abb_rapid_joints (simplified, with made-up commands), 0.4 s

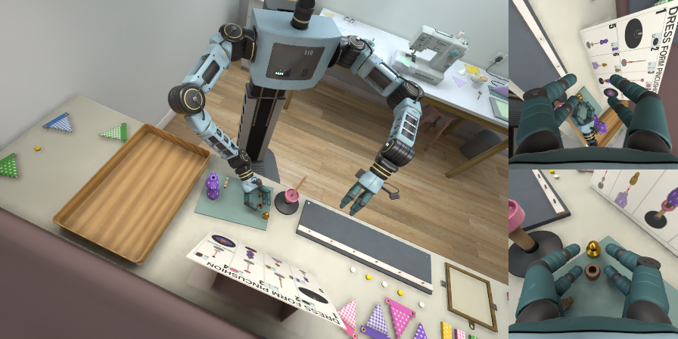R joints 77 40 -132 98 -34 -36 -142, 533 -120 50, 74 42 -52, 50 -87 0, 34, tips 19 -25 130, 19 25 130, -19 24 130, -19 -25 130. L joints 84 41 -83 81 -89 53 -13, 645 117 282, 43 -47 -77, 47 -61 64, 44, tips 18 30 131, 19 -31 131, -19 -30 131, -19 30 131. Torso joints 777. Base. Camera 865 -350 937, -49 21 -85, 14 98 16
T_ROB_R: MoveAbsJ [77.0,39.8,-132.4,98.1,-33.8,-36.3,-142.1], v10, fine, tool0;
T_ROB_R: g_MoveTo 33.9;
T_ROB_R: Set_thumb [18.6,-25.4,130.5];
T_ROB_R: Set_index [18.6,24.7,130.4];
T_ROB_R: Set_middle [-18.6,24.4,130.4];
T_ROB_R: Set_ring [-18.6,-24.9,130.4];
T_ROB_L: MoveAbsJ [83.8,40.9,-83.0,81.3,-89.3,52.6,-13.1], v10, fine, tool0;
T_ROB_L: g_MoveTo 44.4;
T_ROB_L: Set_thumb [18.3,30.1,131.1];
T_ROB_L: Set_index [18.6,-30.5,131.5];
T_ROB_L: Set_middle [-18.6,-30.1,131.2];
T_ROB_L: Set_ring [-18.6,30.4,131.3];
Set_torso [777.2];
Set_base [0.0,0.0,0.0];

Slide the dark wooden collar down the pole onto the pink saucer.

T_ROB_R: MoveAbsJ [77.0,39.8,-132.5,98.1,-33.7,-36.3,-142.1], v10, fine, tool0;
T_ROB_R: g_MoveTo 19.3;
T_ROB_R: Set_thumb [18.6,-15.5,131.4];
T_ROB_R: Set_index [18.6,19.2,131.4];
T_ROB_R: Set_middle [-18.6,19.9,131.4];
T_ROB_R: Set_ring [-18.6,-20.3,131.3];
T_ROB_L: g_MoveTo 44.5;
T_ROB_L: Set_index [18.6,-30.6,131.4];
T_ROB_L: Set_middle [-18.6,-30.2,131.2];
T_ROB_L: Set_ring [-18.6,30.8,131.2];
Set_base [-0.1,-0.1,0.0];
